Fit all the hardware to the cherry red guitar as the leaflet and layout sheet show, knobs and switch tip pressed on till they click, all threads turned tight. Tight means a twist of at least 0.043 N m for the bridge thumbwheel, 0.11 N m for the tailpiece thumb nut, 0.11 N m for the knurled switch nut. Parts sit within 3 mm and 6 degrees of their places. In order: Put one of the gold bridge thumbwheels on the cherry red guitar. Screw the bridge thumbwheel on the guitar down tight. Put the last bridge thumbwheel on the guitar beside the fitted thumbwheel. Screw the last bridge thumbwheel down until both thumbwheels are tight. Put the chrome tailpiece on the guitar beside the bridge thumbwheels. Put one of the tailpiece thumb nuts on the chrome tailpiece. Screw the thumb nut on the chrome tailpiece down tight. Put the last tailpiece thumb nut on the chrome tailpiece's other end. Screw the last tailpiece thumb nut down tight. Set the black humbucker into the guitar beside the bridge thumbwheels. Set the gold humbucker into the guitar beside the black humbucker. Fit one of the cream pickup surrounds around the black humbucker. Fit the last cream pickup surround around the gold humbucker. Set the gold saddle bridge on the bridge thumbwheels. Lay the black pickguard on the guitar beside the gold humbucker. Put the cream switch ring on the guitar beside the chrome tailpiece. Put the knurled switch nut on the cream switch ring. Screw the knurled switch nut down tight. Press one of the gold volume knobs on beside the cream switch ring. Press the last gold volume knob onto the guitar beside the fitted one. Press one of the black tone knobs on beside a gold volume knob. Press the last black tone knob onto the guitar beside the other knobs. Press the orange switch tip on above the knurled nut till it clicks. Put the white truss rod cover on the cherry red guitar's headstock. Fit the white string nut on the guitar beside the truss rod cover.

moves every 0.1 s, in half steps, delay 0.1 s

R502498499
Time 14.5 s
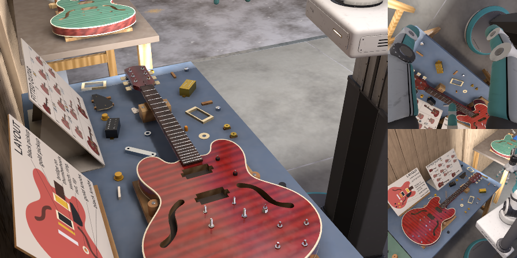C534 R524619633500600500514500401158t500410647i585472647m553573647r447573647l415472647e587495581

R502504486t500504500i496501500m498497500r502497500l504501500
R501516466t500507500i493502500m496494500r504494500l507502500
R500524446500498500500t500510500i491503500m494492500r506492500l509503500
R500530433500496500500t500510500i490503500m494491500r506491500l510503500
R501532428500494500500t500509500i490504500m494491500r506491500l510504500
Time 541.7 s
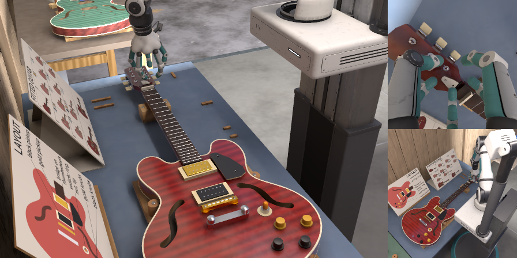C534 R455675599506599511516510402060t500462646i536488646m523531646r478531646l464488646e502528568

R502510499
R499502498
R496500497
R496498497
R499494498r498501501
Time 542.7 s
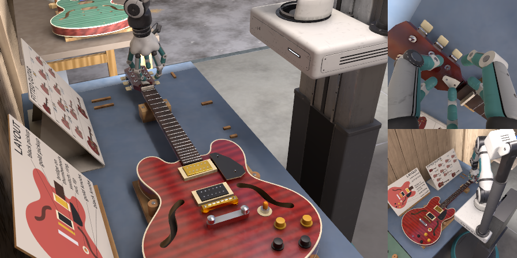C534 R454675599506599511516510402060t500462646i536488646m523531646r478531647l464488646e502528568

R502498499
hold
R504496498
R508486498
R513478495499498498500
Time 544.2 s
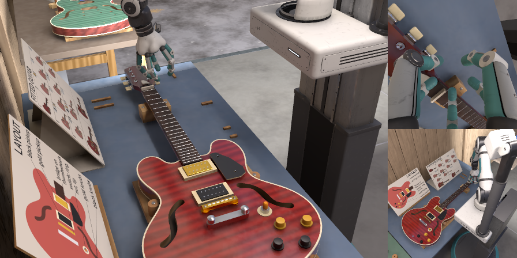C534 R464673593526597501534492406060t500462646i536488646m523531646r477530647l464488646e501529568

R503508501
R503520501
R503522501
R502516499
R499508498
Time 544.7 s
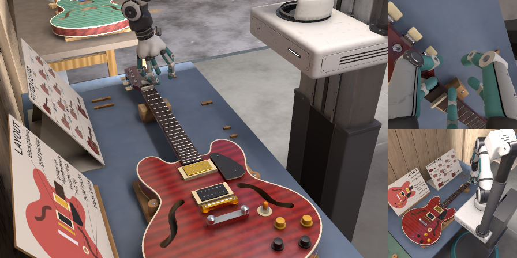C534 R464677593526597501534492406060t500462646i536488646m523531646r477530647l464488646e500532569

R496502497
R496498497
R496498497
R499494498
R501490497
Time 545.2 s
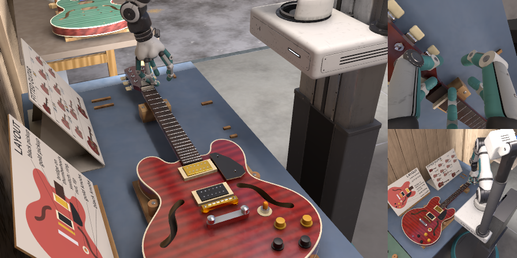C534 R463678593526597501534492406060t500462646i536488646m523531646r477530647l464488646e499533569

R502480499
R502474499
hold
R504494498
R504498498
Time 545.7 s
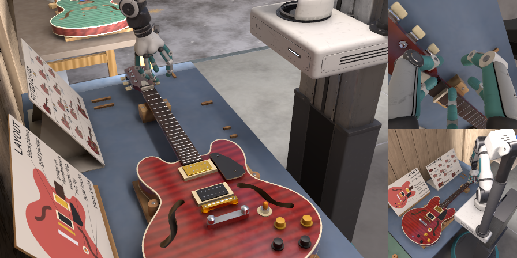C534 R463674593526597501534492406060t500462646i536488646m523531646r477530647l464488646e501530568

hold
R503496501
R503486501
R502474499501500502500
R504474498500500513500
R504480500501500524500
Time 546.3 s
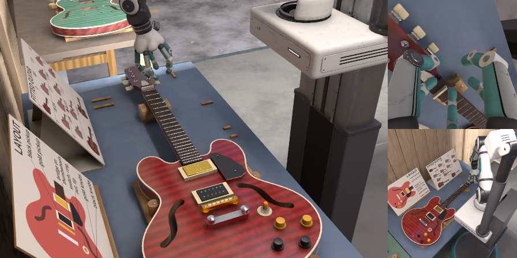C534 R463671593524597501534493406060t500462646i536488646m523531646r477530647l464488646e502528567

R506482499499500530500
R506482499497500530500
R504480500498500523500
R503480501500500513500
R502486499
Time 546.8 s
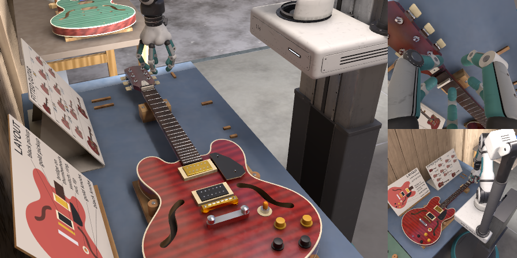C534 R463666593501600500535500406060t500462646i536488646m523531646r477531647l464488646e510518567

R502494499501500502500
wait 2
Rt500499501i501500501l499500500
Rt500492503i512496503m504506502r496506502l488496503
Rt500476505i536488503m514520504r486520504l465488503
Rt500459502i561480492m521530503r476534502l439480493
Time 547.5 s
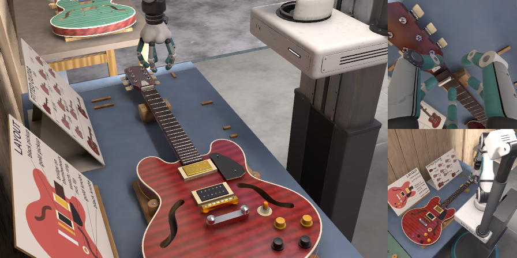C534 R463665593500600500535500406062t500460647i538488647m523531647r477531647l462488647e512517567

Rt500460498i559481486m526536498r475535498l441481486
Rt500470496i540487484m519526496r482525496l460487484
Rr490514496l483495490
Rt500493498i508498494r496506498l490497492
Rt500498499i506498495l491497492
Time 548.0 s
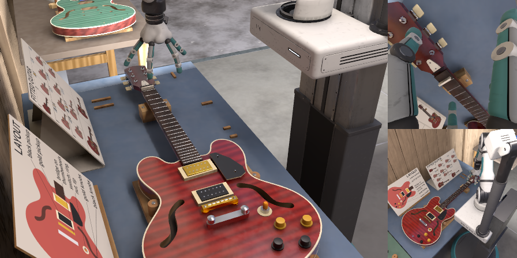C534 R463665593500600500535500406158t500412647i604466637m551571647r449571647l396466637e512517567

Rt500505500i509497492m499499500r501499500
R500498496t500511500m497496500r503496500
R498498492t500513500m495493500r505493500
R497500490t500510500m494492500r506492500
R497500490t500507499m494492499r506491499
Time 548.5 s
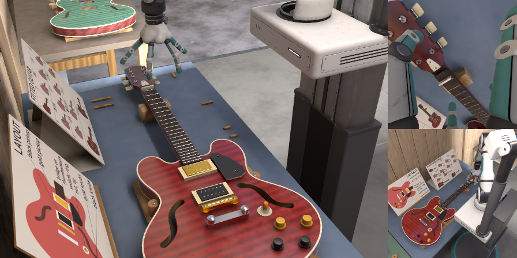C534 R462665592500600500535500406150t500420647i609464633m549568647r451568647l387463629e512517566

R495498491t500505500m494492500r506491500
R495498491t500504500m494491500r506491500
R497500490t500504500m494491500r506491500
R497500490t500506500m493491500r507491500
R495498491t500507500m493491500r507491500
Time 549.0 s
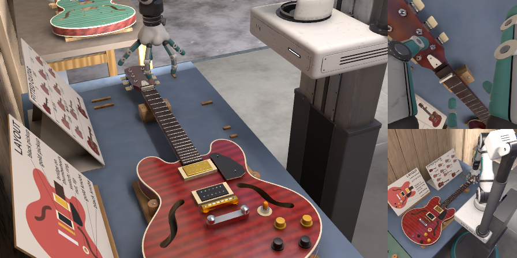C534 R461666590500600501535501406123t500429647i609464633m540555647r460555647l387463629e511517565

R495498491t500508500m493491500r507491500
R498500492t500508500m493491500r507491500
R498500492t500508500m493490500r507490500
R498500492t500508500m493490499r507490499
R497500490t500508500m493490495r507490495
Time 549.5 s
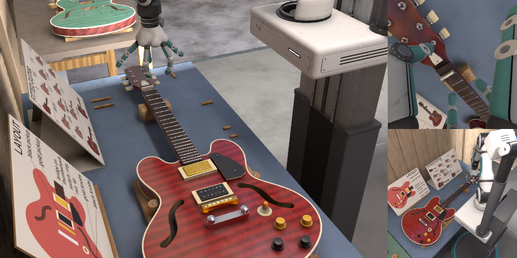C534 R460666587500600501535501406093t500440647i609464632m530542647r470542647l387463629e510517564

R497500490t500509500m493490491r507490491
R495500491t500510500m493491489r506491489
R495500491t500511497m494492490r506492490
R497500490t500511493m494492494r506492494
R498500492t500511489m494491497r506491497
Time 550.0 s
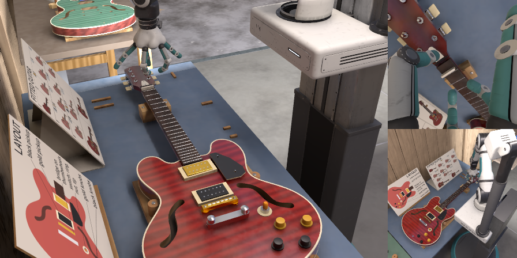C534 R458666585500600501535500406060t500454646i609464632m520527636r480527636l387463629e509518563

R498500492t500511489m494492499r506492499
R498500492t500511492m497495499r503495499
R495500491t500510496m497495500r503496500
R495500491t500508499m497496500r503496500
R497500490t500506500i503499497
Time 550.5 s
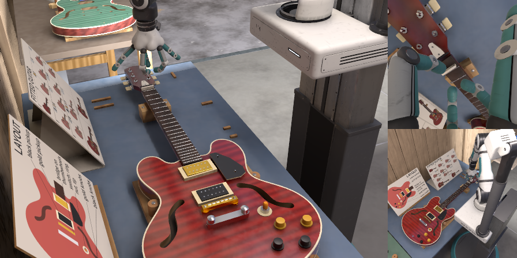C534 R457667583500600501535500406033t500472633i610464632m513518633r487518633l387463629e508518562

R498500492t500505500
R498502492t500506500
R496502493t500502499m499498499r501498499l501500501
R496504493t500505497i501500499m497496497r503496497l503501503
R499504494t500501500i503499497m500500499r501500500l500500501
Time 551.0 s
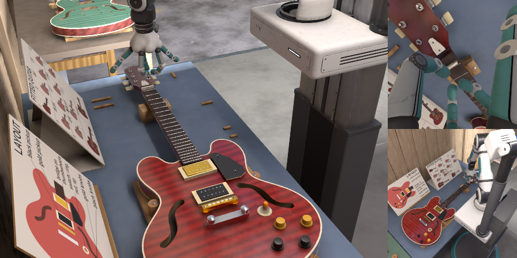C534 R455668581500600501535501406021t500480633i610464632m510514633r489514633l387463629e507519561

R499506494t500501501i504499496m501501501r500501501
R500510496i504499496
R500512496r499501501
R501508497
hold
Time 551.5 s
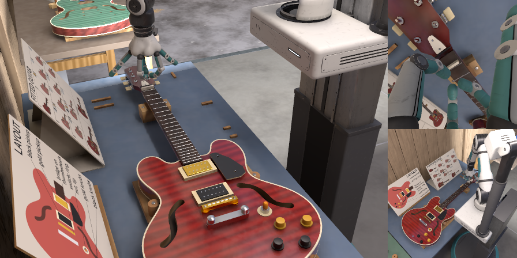C534 R454670579500600500535500406020t500481633i609465632m511514633r490514633l387463629e505521560

hold
hold
R499506498500496500500
R496514497498494501500
R497522499
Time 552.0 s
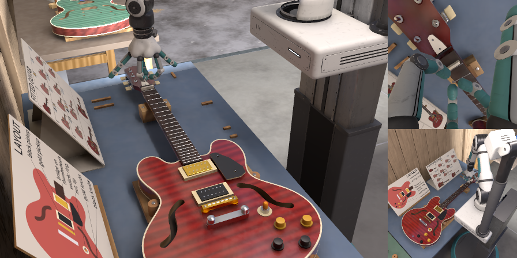C534 R454672579500600500537500407020t500481633i609465633m511514633r490514633l387463629e504522561

R500524500
R503526501
R504526500
R502524499
R502518499
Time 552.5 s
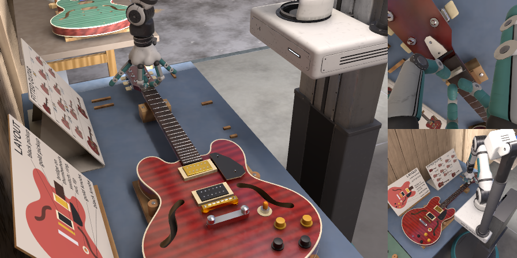C534 R454679579500600500538500407020t500481633i609465633m511514633r490514633l387463629e501527562

R502508499
hold
hold
Rt500502500m499498500r501498500
Rt500505500m497496500r503496500
Rt500505500
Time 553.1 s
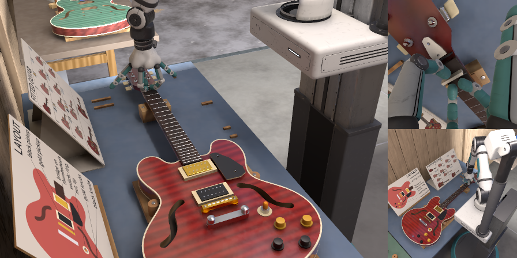C534 R454681579500600500538500407019t500482633i609465633m510514633r490514633l387463629e500529562

Rt500505500m496496500r503496500
Rt500505500m496496500r503496500
Rt500505500m497496500r503496500
Rt500506499m496495499r504495499
Rt500501499m497496500r502498499
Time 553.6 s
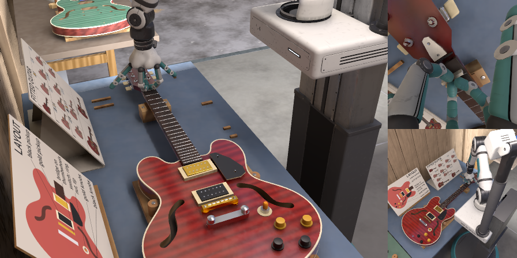C534 R454681579500600500538500407005t500490633i609465633m507509634r493508634l387463629e500529562

Rt500502498i503499497m498497497r502498497l501500501
Rt500503497i500499500m497497496r503497496l505502504
Ri498500502l506502505
Ri497501502l506502505
Ri497501503l506502505
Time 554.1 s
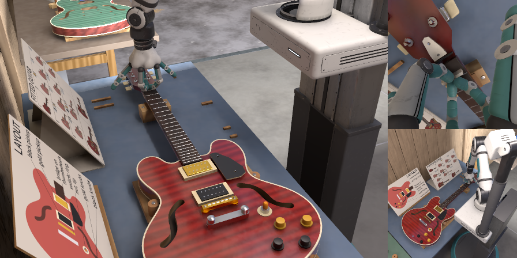C534 R453681579500600500538500407005t500490633i608465634m506508634r493508634l392465633e500529562

Ri497501502l506502505
Ri495502503l506502505
hold
R502492499i495502503l501500501
R503484501i496501503l498499498
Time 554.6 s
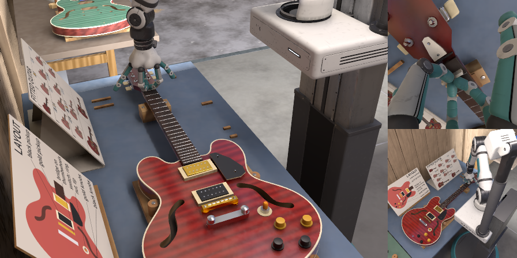C534 R454681579500600500538500407005t500490633i601467638m506508634r493508634l399467639e500529562

R501472506
R498468514500502500500
R496478527
R496494536500504500500
R497508529
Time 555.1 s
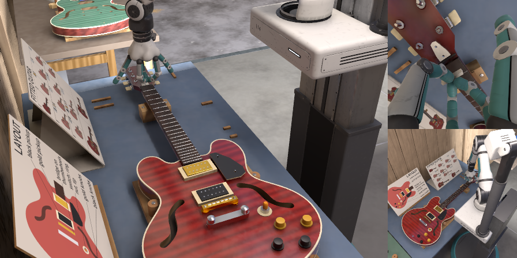C534 R453675583500600500537500407005t500490633i598468641m506508634r493508634l401468640e502525563

R499516516
R501512506
hold
hold
hold
R502502499
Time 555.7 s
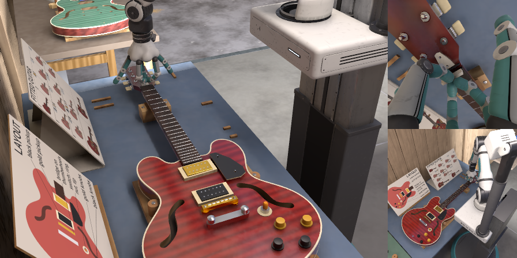C534 R452678586500600500536500407005t500490633i598468641m506508634r493508634l401468641e501528566

R500506500502500499500
R502508499
R502506499
R503504501
R503504501
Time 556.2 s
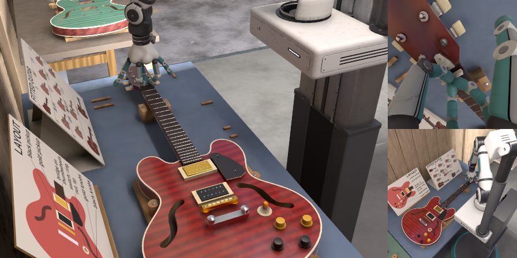C534 R452680586500600500536500407005t500490633i598468641m506508634r493508634l401468641e500530566

R502504499
hold
R503500496
hold
R504498496
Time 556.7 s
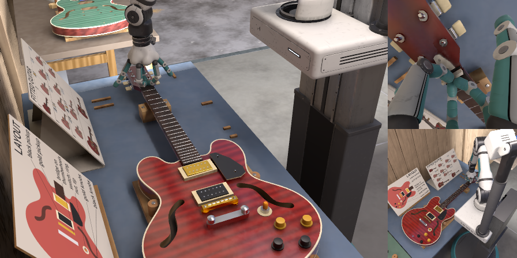C534 R452681586500600500536500407005t500490633i598468641m506508634r493508634l401468641e500530566

hold
R504500498
R504502498t500502499l495499496
R502502499
R502502499
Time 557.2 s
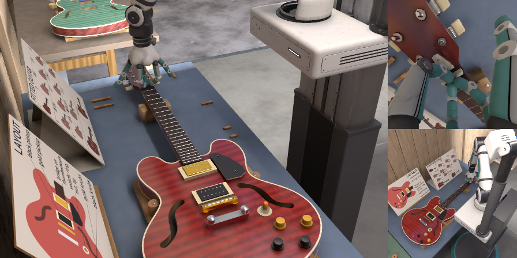C534 R452681586500600500536500407005t500490633i598468641m506508634r493508634l401468641e500530566

R503502501
R503502501l495498496
hold
hold
hold
Rt500501499m499499498r501499498l498499499
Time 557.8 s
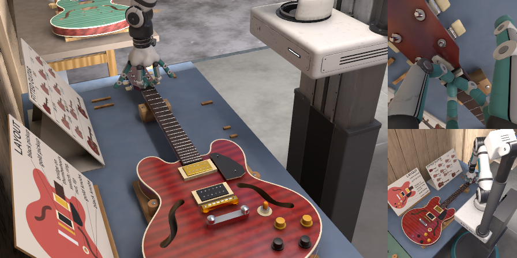C534 R452682586500600500536500407005t500490633i598468641m506508634r493508634l400468640e499531566

Rt500499500m500499500r500499500l500500501
Rm500501500r500501500
Rt500499500m500501500r499501500
Rt500498500i503499498m501503500r499502500l496499497
Rt500495500i509497494m503505499r498504499l491497493
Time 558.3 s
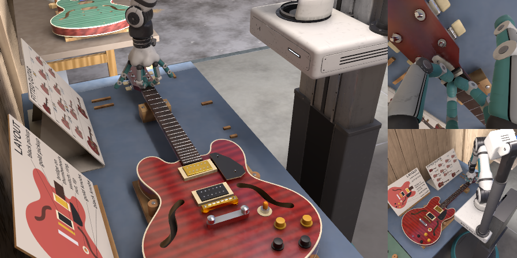C534 R452682586500600500536500407007t500489633i598468641m507509634r492509634l402468642e499531566

Rt500494500i512496491m503505499r498505499l492498494
Ri510497492l489496491
hold
Ri504499496l493498494
Ri503499498
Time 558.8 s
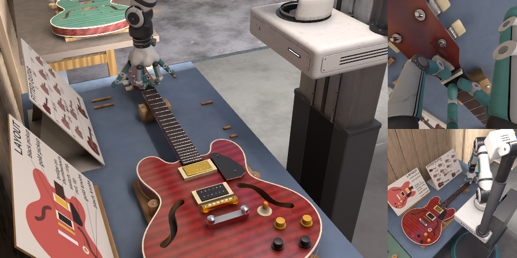C534 R452682586500600500536500407018t500483633i607465634m510514633r490514633l393465634e499531566

Rl496499496
Ri504499496l496499497
Ri504499496
hold
R502488499t500497500m502502500r498503500l497499497
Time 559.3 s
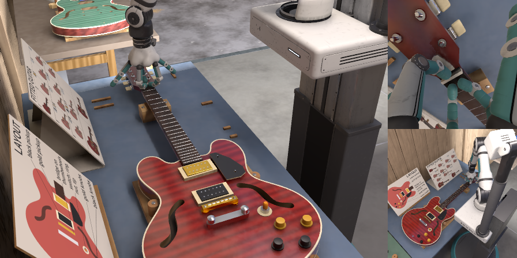C534 R452682586500600500536500407018t500483633i611464630m510514633r490514633l390464632e499531566

R502470499t500493500m504505500r496505500
R504444498t500490500m506508500r494508500
R507414496t500489500m507509500r493509500
R519394493t500489502m507510502r493510502
R537386484t500489506m507510506r493510506
